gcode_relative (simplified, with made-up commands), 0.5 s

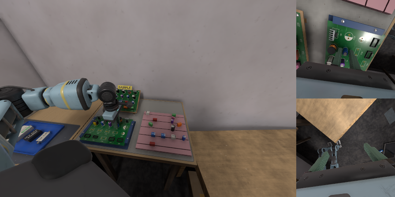R 341 -363 218, 0 0 -100, 0 -100 0, 110. L 408 383 38, 0 0 -100, -91 -41 0, 22. Base. Head 32 36. Camera 196 46 473, 69 43 -59, 53 -85 0

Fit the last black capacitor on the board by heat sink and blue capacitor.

T2 G91 G1 X22.9 Y-38.9 Z37.2 A0.0 B0.0 C0.0 S31.0
